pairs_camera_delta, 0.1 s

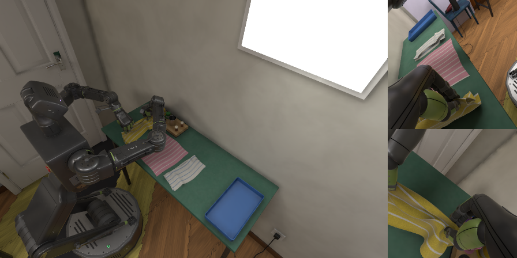R -309 -70 1413, -4 69 72, -73 -51 45, 0, tips 18 43 122, 20 59 126, 5 53 127, -13 48 122, -28 49 109. L -426 14 1320, -4 69 72, -74 -51 44, 0, tips 15 -39 124, 20 -52 126, 5 -48 125, -13 -47 122, -28 -49 109. Base. Camera 1076, 5 -69 -72

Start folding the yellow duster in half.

R: position x=+0 y=+0 z=+0 thumb thumb_x=-1 thumb_y=+16 thumb_z=-7 index index_x=+0 index_y=-15 index_z=-6 middle middle_x=+0 middle_y=-10 middle_z=-5 ring ring_x=+0 ring_y=+1 ring_z=+0 little little_x=+0 little_y=+0 little_z=+0 | L: thumb thumb_x=+3 thumb_y=-21 thumb_z=-9 index index_x=+0 index_y=+17 index_z=-7 middle middle_x=+0 middle_y=+6 middle_z=-3 ring ring_x=+0 ring_y=-1 ring_z=+0 little little_x=+0 little_y=+0 little_z=+0 | base forward=+0 left=+0 turn_left=+0.0
